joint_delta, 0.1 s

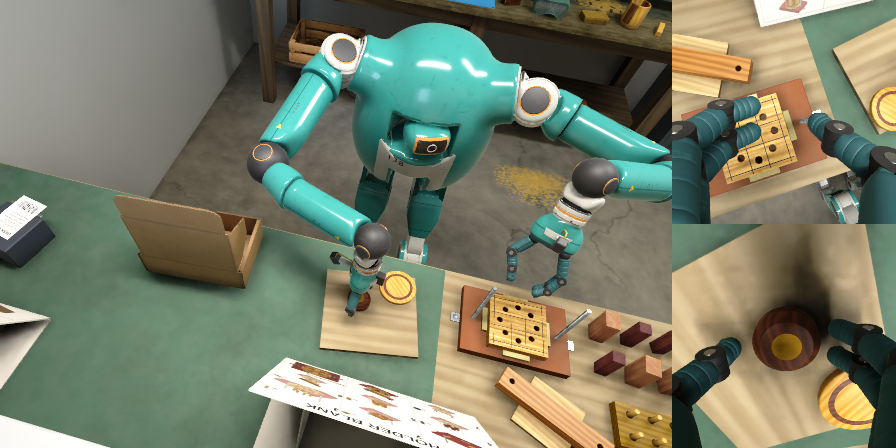R joints 85 36 -62 88 75 -93 -102, 504 -58 38, -1 0 -100, -98 19 1, 67, tips 0 -42 145, 12 42 147, -12 42 146. L joints 59 81 -19 127 80 -84 128, 479 259 224, 48 -18 -86, -35 -94 0, 36, tips 0 27 145, 12 -26 146, -12 -26 146. Torso joints 444. Base. Camera 1000 -60 962, -60 -9 -80, -24 97 7

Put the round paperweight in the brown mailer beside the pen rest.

R491497496496491510497501t500500500i500500500m500501500 Lt500500500i500500500m500500500 B500500500
